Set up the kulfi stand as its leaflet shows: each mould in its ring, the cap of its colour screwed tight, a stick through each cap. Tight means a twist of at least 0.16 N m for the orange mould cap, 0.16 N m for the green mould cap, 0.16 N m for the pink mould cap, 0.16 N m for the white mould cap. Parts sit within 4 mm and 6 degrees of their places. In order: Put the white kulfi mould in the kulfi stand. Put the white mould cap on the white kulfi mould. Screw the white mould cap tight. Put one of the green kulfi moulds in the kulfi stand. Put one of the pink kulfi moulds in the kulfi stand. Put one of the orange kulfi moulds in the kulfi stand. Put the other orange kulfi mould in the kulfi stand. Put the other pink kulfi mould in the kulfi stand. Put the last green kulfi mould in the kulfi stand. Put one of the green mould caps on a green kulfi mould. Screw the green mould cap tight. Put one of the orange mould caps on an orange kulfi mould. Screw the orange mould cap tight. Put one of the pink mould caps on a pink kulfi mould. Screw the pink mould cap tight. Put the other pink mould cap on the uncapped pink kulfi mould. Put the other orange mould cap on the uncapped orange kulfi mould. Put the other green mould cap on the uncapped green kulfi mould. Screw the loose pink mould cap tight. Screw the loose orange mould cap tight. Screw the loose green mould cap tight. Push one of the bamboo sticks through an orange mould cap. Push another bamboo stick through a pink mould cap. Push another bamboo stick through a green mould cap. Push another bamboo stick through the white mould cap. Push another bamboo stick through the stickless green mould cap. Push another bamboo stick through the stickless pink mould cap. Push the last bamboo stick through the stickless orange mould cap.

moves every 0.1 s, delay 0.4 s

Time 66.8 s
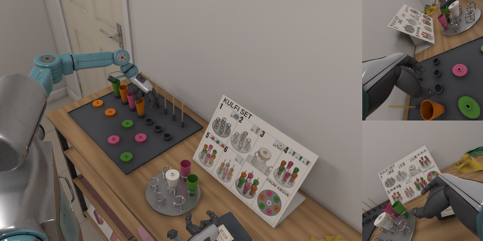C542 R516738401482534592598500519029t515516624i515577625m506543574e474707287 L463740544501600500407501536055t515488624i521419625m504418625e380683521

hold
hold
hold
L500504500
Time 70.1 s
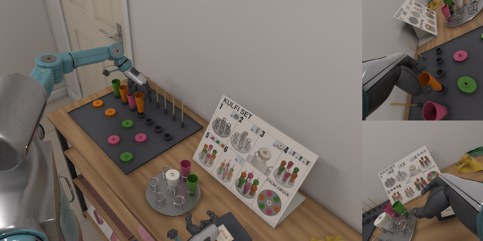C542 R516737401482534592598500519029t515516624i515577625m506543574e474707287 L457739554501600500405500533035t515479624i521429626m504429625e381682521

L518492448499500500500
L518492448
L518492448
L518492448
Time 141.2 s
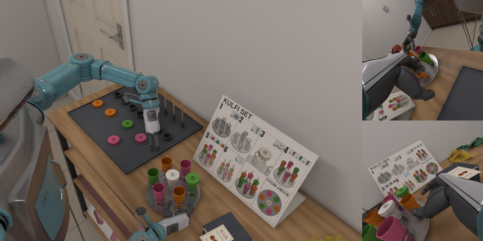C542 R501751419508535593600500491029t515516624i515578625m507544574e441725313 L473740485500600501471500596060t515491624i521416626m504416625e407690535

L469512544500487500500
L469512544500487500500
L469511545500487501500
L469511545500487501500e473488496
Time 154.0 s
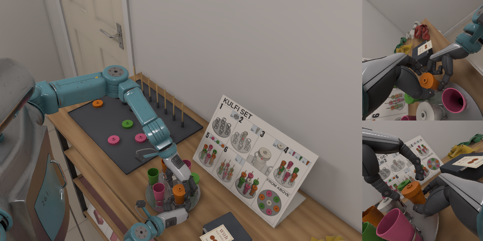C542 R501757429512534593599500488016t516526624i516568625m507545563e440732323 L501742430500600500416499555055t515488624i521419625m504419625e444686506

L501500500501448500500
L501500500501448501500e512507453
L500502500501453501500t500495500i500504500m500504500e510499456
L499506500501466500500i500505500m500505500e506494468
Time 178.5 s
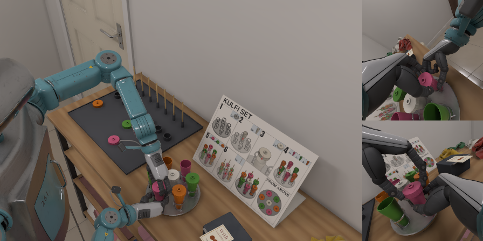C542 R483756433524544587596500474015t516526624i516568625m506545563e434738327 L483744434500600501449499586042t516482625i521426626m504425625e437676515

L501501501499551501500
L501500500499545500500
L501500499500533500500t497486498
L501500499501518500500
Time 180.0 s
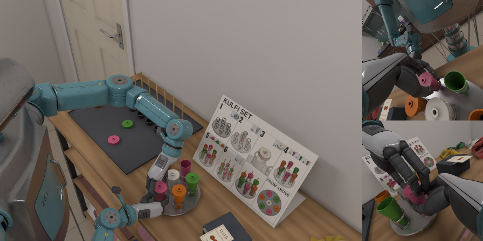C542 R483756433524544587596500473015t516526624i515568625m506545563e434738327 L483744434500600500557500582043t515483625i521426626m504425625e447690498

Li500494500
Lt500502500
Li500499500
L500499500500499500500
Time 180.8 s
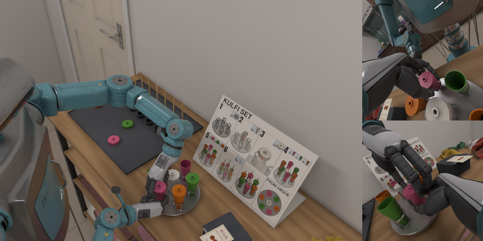C542 R483756433523544587596500474015t515526624i515568625m506545563e434738327 L483744434500600500557500582055t515488625i521418626m504418626e448690498

L500500500500452500500
L500500499499452500500
Rt501522493 L500500499499455500500
L499500499499459500500
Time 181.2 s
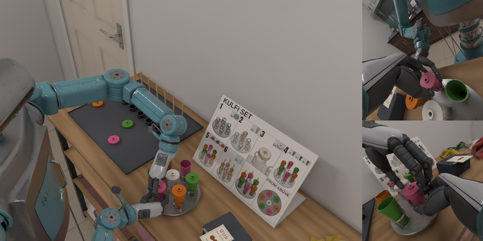C542 R483756433523544587597500474015t515526624i516568625m506545563e434738327 L484743434500600501528499596055t515488625i521418626m504418626e445688504

L500500499499461500500
L500500499499461500500
L501500499500459500500
L502500499500455500500
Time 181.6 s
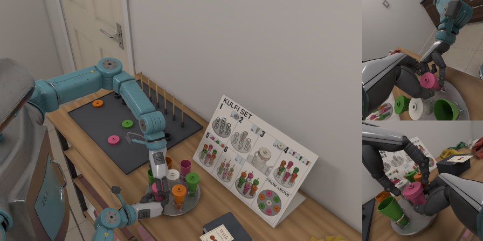C542 R483756433523544587597500474015t515526624i516568625m506545563e434738327 L483743434500600501461499592055t515488625i521418626m504418626e437684515

L502500499500451500500
L502500499500449499500
L502499500500448499500e523509463
L501500500500447500500
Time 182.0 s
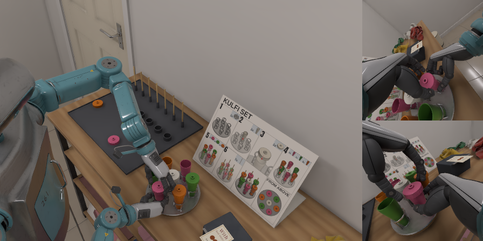C542 R483756433523544587596500474015t515526624i516568625m506545563e434738327 L483743434499600501417499555055t515488625i521418626m504418626e437683515

L501500500501448500500m500501500e522503454
L500503500501457501500t500495500i500505500m500505500e517495461
L501506500501471500500e511494473
L500507501501484500500i500505500m500505500e505499485
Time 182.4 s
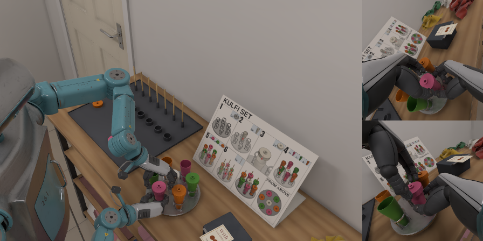C542 R483756433523544587596500474015t515526624i516568625m506545563e434738327 L484742433500600499401500484055t515488625i521418626m504418626e445688504

Lt500496500i500506500m500506500
L500501500500506501500t500501500i500506500
L500501500500518501500i500506500m500500499
L500501500500533500500t500495499i500503499m500502499
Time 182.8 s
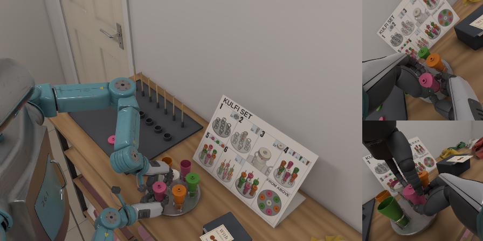C542 R483756433524544587596500474015t515526624i516568625m506545563e434738327 L484744433501600499424500435047t515485625i521422626m504423626e452688489

L499501500500547500500t500486498i500506499m500503499e485488538
L498501500500555500500t500479496i499509498m500506499
L498501501500557500500t500480496i499511497m501507498
L499501501500555500500t500480496i499512497m501508498e476487538
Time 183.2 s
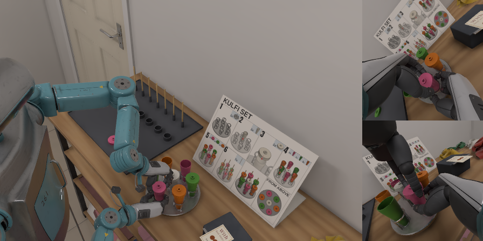C542 R483756433523544587596500474015t515526624i516568625m506545563e434738327 L484744433500600500415500448045t516486625i521427626m504425625e451687490

L499501501500552500500i500513497m501509498
L500501501499548501500t499481496
L501501502499542501500
L501501502499536500500
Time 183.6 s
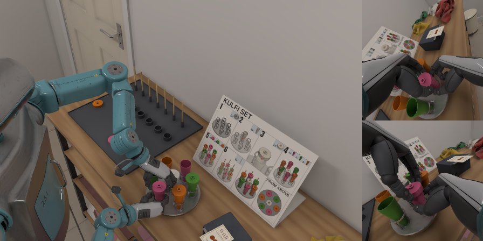C542 R483756433524544587596500474015t515526624i516568625m506545563e434738327 L484745433500600501403500523041t516482624i521427625m504425625e443683507

L501501502500534500500
L502500502500535500500
L502501501500536500500e505528493
L502501501499538500500e507537489
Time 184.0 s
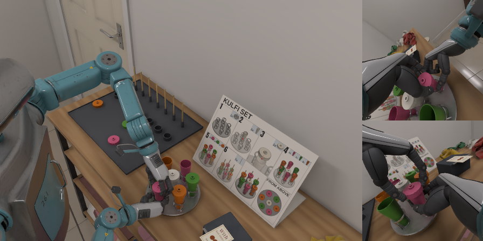C542 R483756433524544587596500474015t515526624i516568625m506545563e434738327 L483745433500600501438499578041t516482624i522428625m504426625e438677515

L501501501500545501500
L501501501500551501500
L501501500500546501500t494481496i499512498
L500501500500535500500
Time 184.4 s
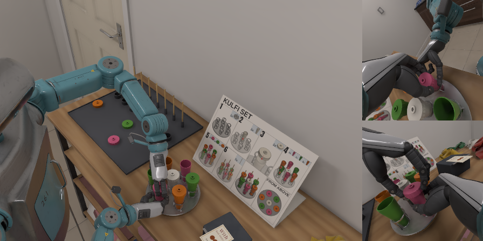C542 R483756433524544587596500473015t517526624i515568625m506545563e434738327 L483745434501600501484499599041t518482624i522428625m504426625e439681513

L500500500500521500500t490481496m501507498
hold
hold
Lt489481496i500513497
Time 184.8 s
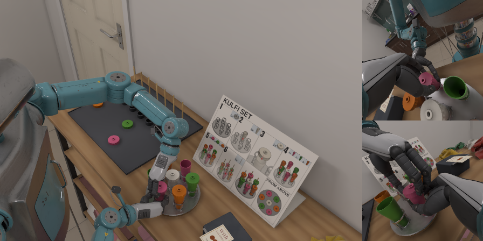C542 R483757433524544586596500473016t517525625i515568625m506545563e434738327 L483745434500600500547500588040t521482624i521427625m504427625e445690502

Rt497519494i503483495 Lt494485498i500511498m501505499
Rt498507499i501493499 Lt497494499i500504499m500502499
Rt500499500i500501500 Lt501500500i500499500m500499500
Rt500499500i500501500 Lt500501500i500498500
R500500500t500499500i500502500 Lt499502500i500498500m500498500
Rt500498500i500501500 Lt499502500i500498500m500497500
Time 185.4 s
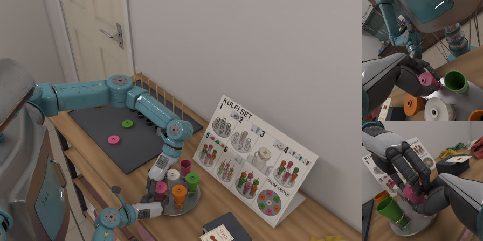C542 R483757433525544586596500472016t518525625i515568625m506545563e434738327 L483745434500600500556500583041t520482624i521427625m504427625e448690498

Rt500494500i500504500m500500501 Lt498505500i500494500m500494500
Rt499492499i501508500m500499505 Lt496505500i500494500m500494500
Rt498494499i500507500m500500506 Lt495503500
Ri500503500m500500506 Lt496500500
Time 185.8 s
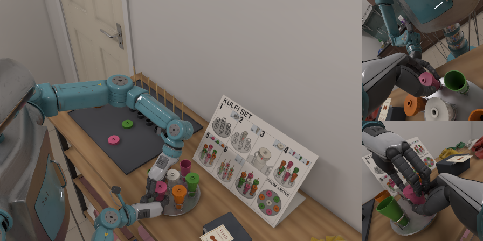C542 R483757433524544587596500473019t518523625i514570625m506545563e434738327 L483745434500600500557500582045t522484625i521425626m504425625e448690498

Rt498500500m500500506 Lt497499500
R499498497m500499505 L500497500
R498496493 L500492500
R497494485m500500502 L500483500
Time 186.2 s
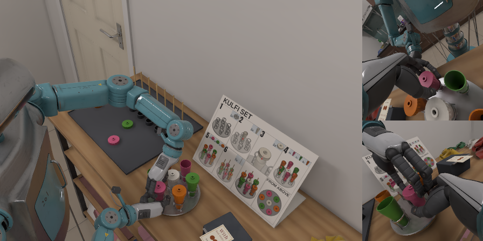C542 R483757433524544587596500474029t517516624i515577625m506544567e434738327 L483745434500600500557500582055t518489625i521419626m504419625e448690498

R496491478 L500476500
R498489469e497487469 L501472500e501484501
R501488461e496482463 L501472500e501483501
R506488456e494478458 L500477500
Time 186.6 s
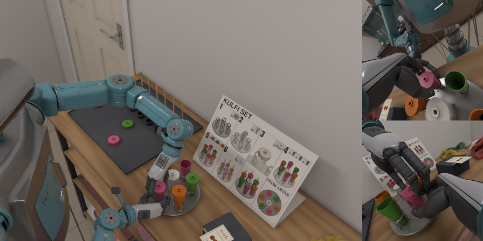C542 R483756431524544587596500474029t515516624i515577625m506543573e434738326 L483744434500600500557500582055t516488625i521418626m504418625e448690498

R508488453e491475457 L499484500
R510489451e488472457 L500492500
R510489450e485470459
R510490450e483468461
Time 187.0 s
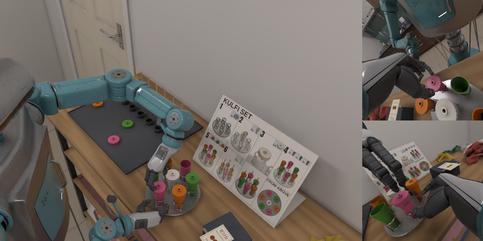C542 R482751419524544587596500473029t515516624i515577625m506544574e432733313 L484733434500600500557500582055t516488625i521418626m504418625e448684498

R511489450e482466465
R511490450e480466469
R511489450e478466472
R510490449e478466476
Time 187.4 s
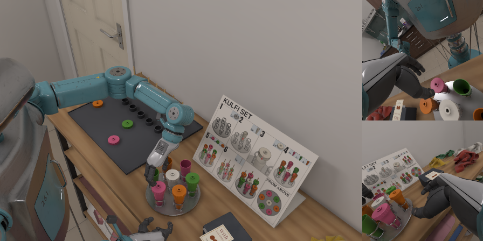C542 R486747398524544587596500474029t515516624i515577625m506544574e428721295 L483728434500600500557500582055t516488625i521418626m504418625e448682498

R510490450 L500500500
R509491455
R508492461
R506494472e487490494
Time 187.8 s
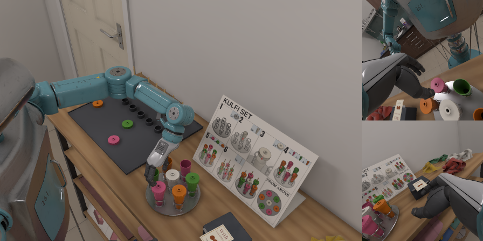C542 R491742377523544587596500474029t515516624i515577625m506544574e419707281 L484728434500600500557500582055t516488625i521418626m504418625e448682498

R504496482
R502499491
hold
hold
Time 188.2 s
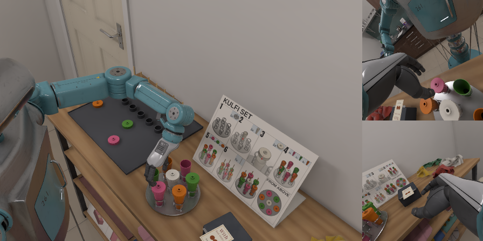C542 R494738357523544587596500474029t515516624i515577625m506544574e411695274 L484728434500600500557500582055t516488625i521418626m504418625e448682498

hold
B501499503
B504498514
B508496530
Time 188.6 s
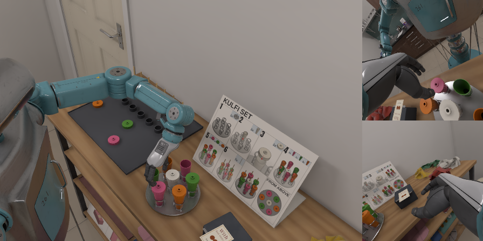C542 R496737352523544587597500474029t515516624i515577625m506544574e409694274 L484728434500600500557500582055t516488625i521418626m504418625e448682498

B512495545
B515493556
B517492564
B518492569
B518493568
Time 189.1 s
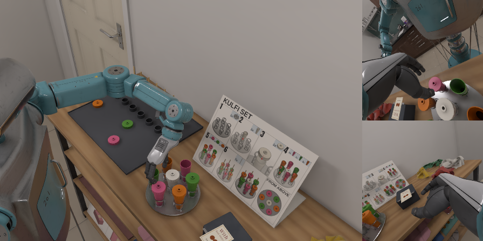C542 R499737357520544588598500478029t515516624i515577625m506544574e416694275 L484728438500600500554500584055t516488625i521418626m504418625e446682501

B516493563
B514494554
B511495542
B507497526
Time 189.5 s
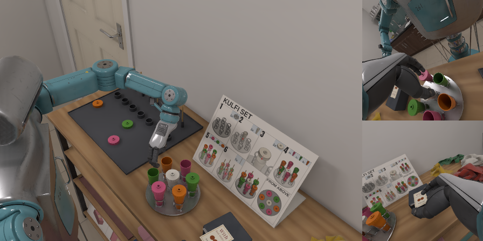C542 R514737380503544590600500497029t515516624i515577625m506544574e447694283 L483728457500600500537500593055t516488625i521418626m504418625e434682511

B502499511
hold
hold
hold
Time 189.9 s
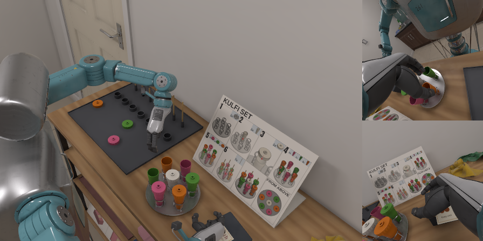C542 R522737402487544589599500514029t515516624i515577625m506544574e473694296 L479728473500600500521500598055t516488625i521418626m504418625e421682518

hold
hold
hold
L496503503500498500500
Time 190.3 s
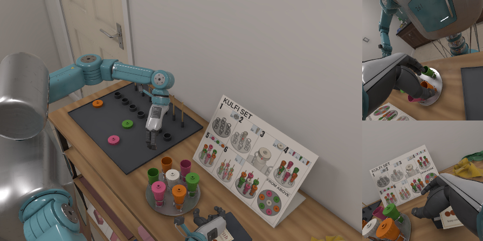C542 R522737405486544589599500516029t515516624i515577625m506544574e476694297 L478728474500600500519500598055t516488625i521418626m504418625e420682519

L491506508500496500500
L482511515500493500500
L475516521500489500500t500503500i500497500m501497500
L468521526500486500500
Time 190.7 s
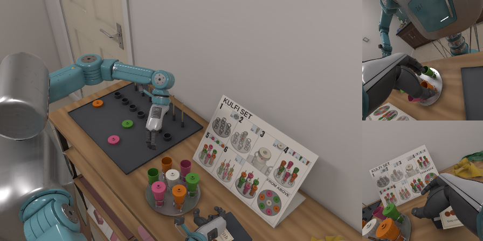C542 R523737405486544589599500516029t515516624i515577625m506544574e476694297 L478728474500600500519500598055t516488625i521418626m504418625e420682519

L464523530500485500500e449507524
L462524531499484500500m500499500e445504521
L463525531499483500500
L463525531500483500500
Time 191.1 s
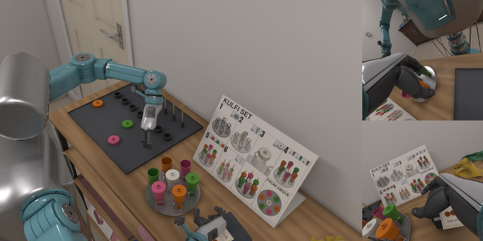C542 R523737405486544589599500516029t515516624i515577625m506544574e476694297 L471733480500600500508500600056t515488625i521418626m504418625e410684525

L463524532500484500500
L462524532500484501500
L463524531500484501500
L467522528500486500500
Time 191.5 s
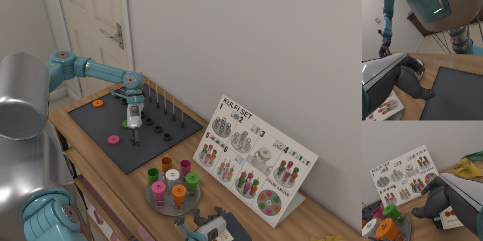C542 R523737405486544589599500516029t515516624i515577625m506544574e476694297 L456743493500600500484500599060t515491625i521416626m504416625e387687534

L472519523500488500500
L479513517500491500500
L487508511500494500500
L494504505
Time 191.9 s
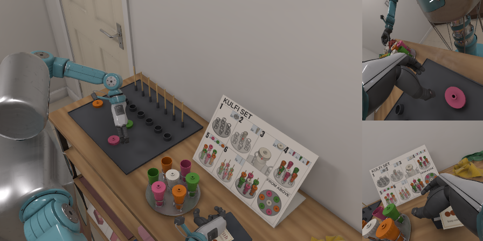C542 R523737405486544589599500516029t515516624i515577625m506544574e476694297 L440753507500600500461500592060t515491625i521416626m504416625e365688536

hold
hold
hold
L500504501
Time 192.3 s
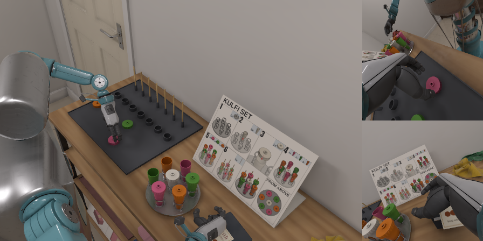C542 R523737405486544589599500516029t515516624i515577625m506544574e476694297 L430759514500600500449500586060t515491625i521416626m504416625e354687534

L500509501t500498500i500502500m500502500
L500514501t500497500m500501500
L501517500t500499500m500502500
L500515500t500497500i500502500
L500510500t500492500i500505500m500503500
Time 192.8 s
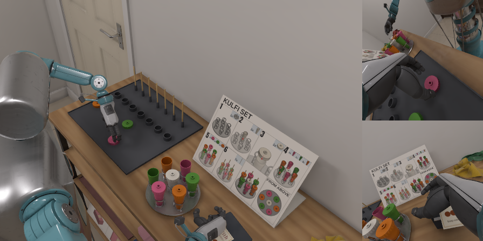C542 R523737405486544589599500516029t515516624i515577625m506544574e476694297 L430760515500600500448500585060t515491625i521416626m504416625e354687534

Lt499500500i501500500m500501500
Li500499500
Lt500504500m500499500
Lt500496500i500505500m500505500
